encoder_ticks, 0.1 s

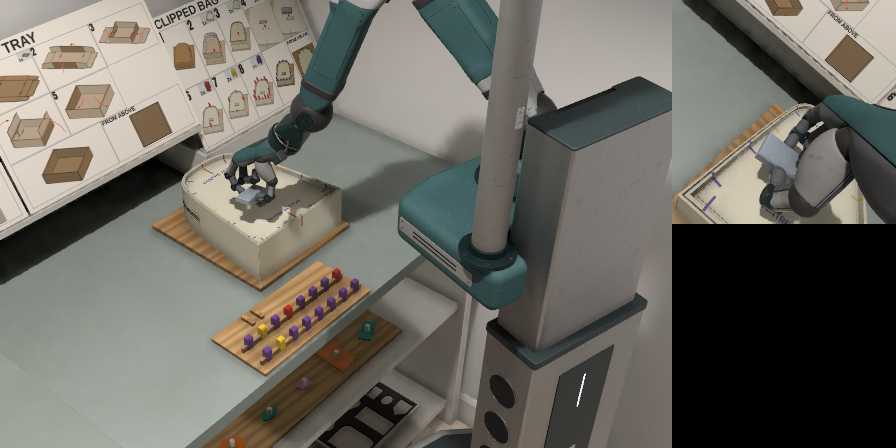R joints -35 32 128 -17 15, 445 299 944, -7 13 -99, 92 40 -2, 15, tips 17 26 107, 17 66 108, 6 45 64. Torso joints 717. Base. Camera -830 993 1979, 65 -46 -60, -57 -82 1
1649,2412,3502,1857,2216,15,17,26,107,17,66,108,6,45,64,717,0,0,2048

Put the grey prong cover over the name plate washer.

1717,2441,3488,1841,2212,0,17,28,105,18,62,107,6,45,64,717,0,0,2048
